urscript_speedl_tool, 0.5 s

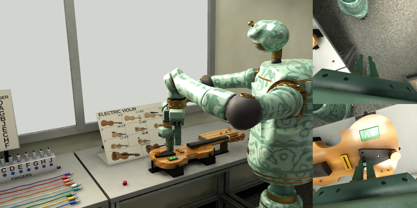R 52 588 1460, 0 100 0, -88 0 -48, 10. L 63 370 991, 1 100 0, -12 0 -99, 13. Base. Camera 684, -1 23 97, 100 3 0

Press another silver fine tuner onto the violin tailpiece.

speedl(in_tool([0.000, 0.000, -0.014, 0.00, 0.00, 0.00]), a=5) # right
rq_move(255) # right
speedl(in_tool([0.000, 0.000, 0.000, 0.00, 0.00, 0.00]), a=5) # left
rq_move(225) # left
set_base([0.000, 0.000, 0.000])
